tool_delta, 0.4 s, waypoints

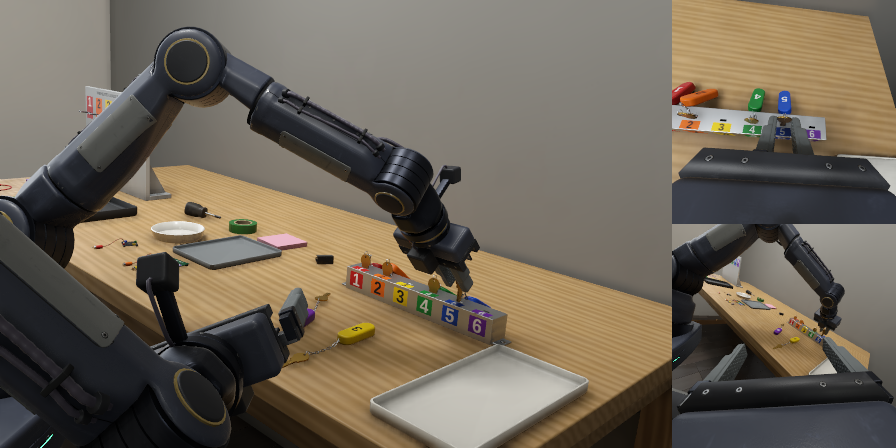R -75 254 611, 9 7 99, 90 -43 -5, 110. L 206 328 1007, 49 74 47, 70 -1 -72, 20. Camera 405, 2 24 97, 100 -6 0

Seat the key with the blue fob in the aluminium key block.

R500500500500500500500 L493500507500500500480
